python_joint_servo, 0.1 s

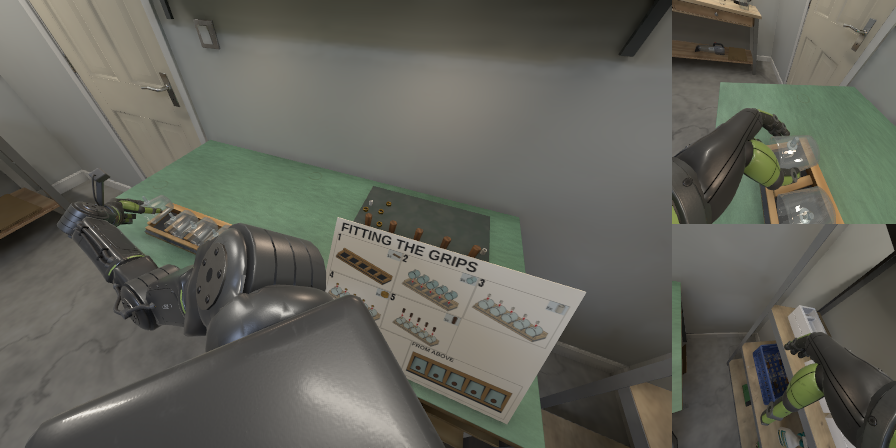R joints 123 40 -80 88 -93 97 -133, 504 -189 506, 0 0 -100, 100 0 0, 96, tips 15 -12 123, 21 106 124, 4 106 125, -13 107 122, -28 104 102. L joints -42 30 125 51 53 -55 23, -243 818 102, 60 45 -66, 67 -74 10, 52, tips 15 -13 124, 24 -78 126, 6 -82 125, -10 -43 56, -22 -41 51. Torso joints 444. Base. Head 66 46. Camera 52 76 614, 28 63 -72, 91 -41 0
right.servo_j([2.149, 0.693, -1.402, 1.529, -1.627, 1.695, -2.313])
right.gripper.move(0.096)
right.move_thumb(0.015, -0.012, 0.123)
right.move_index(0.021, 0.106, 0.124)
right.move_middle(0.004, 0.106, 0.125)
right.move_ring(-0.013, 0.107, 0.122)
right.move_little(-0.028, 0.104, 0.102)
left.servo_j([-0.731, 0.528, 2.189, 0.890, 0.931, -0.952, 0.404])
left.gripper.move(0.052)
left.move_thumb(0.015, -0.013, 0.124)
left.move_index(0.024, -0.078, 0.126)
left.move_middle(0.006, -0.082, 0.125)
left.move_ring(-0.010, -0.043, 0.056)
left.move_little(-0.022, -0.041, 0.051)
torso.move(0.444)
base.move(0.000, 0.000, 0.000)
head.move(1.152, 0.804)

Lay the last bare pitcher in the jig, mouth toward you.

left.servo_j([-0.728, 0.526, 2.187, 0.897, 0.928, -0.954, 0.409])
left.gripper.move(0.037)
left.move_thumb(0.018, -0.048, 0.116)
left.move_index(0.022, -0.060, 0.122)
left.move_middle(0.006, -0.062, 0.120)
left.move_ring(-0.010, -0.042, 0.056)
head.move(1.150, 0.803)
